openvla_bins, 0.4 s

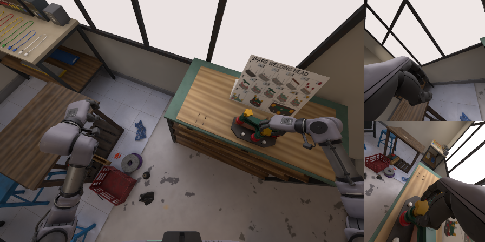R 438 54 695, 0 36 93, -86 -48 18, 38, tips 14 19 124, 23 71 126, 5 73 126, -12 43 56, -28 40 51. L -379 -40 597, -7 3 100, 18 98 -2, 27, tips 15 -26 125, 22 -68 126, 5 -67 125, -11 -40 66, -27 -38 59. Base. Head 0 69. Camera 854, 0 -36 -93

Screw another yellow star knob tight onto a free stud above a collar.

112 128 127 128 128 128 152 128 121 128 129 135 128 128 135 128 128 127 133 128 126 133 128 128 128 128 128 128 73 128 128 128 128 128 128 128 128 128 128 128 128 128 128 128 128 128 128 128 128
